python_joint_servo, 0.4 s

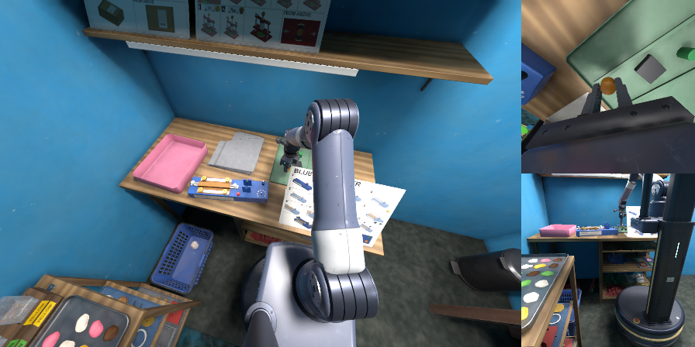R joints -18 62 73 -1 45 128, 563 164 865, 1 -1 -100, 94 -33 1, 27. Torso joints 591. Base. Head 14 56. Camera 11 172 1605, 54 14 -83, 24 -97 0
arm.servo_j([-0.318, 1.077, 1.267, -0.011, 0.788, 2.230])
arm.gripper.move(0.027)
torso.move(0.591)
base.move(0.000, 0.000, 0.000)
head.move(0.245, 0.977)

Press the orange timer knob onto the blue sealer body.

arm.servo_j([-0.522, 0.917, 1.541, -0.002, 0.674, 2.436])
arm.gripper.move(0.001)
